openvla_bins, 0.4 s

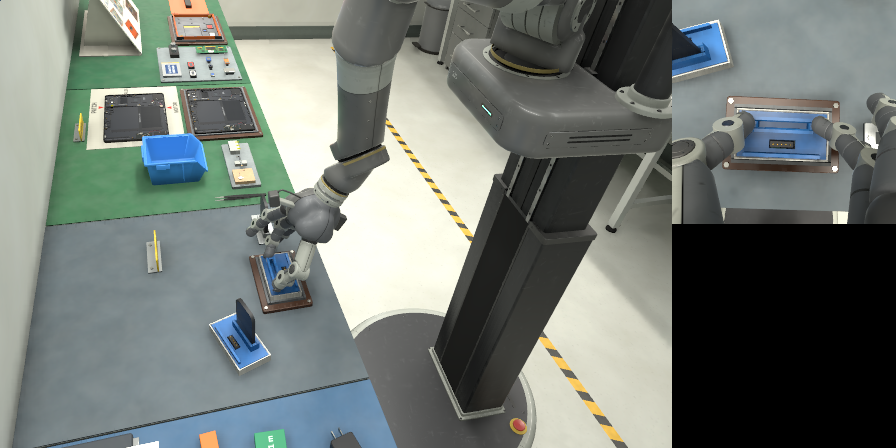R -115 78 1023, -56 72 41, -29 -63 72, 61, tips 0 -44 175, 30 95 176, 0 41 178, -30 95 176. Base. Camera 771, 10 -76 -64

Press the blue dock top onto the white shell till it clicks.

127 132 131 128 128 128 78 128 128 128 128 128 128 128 128 128 128 128 128 128 128 128
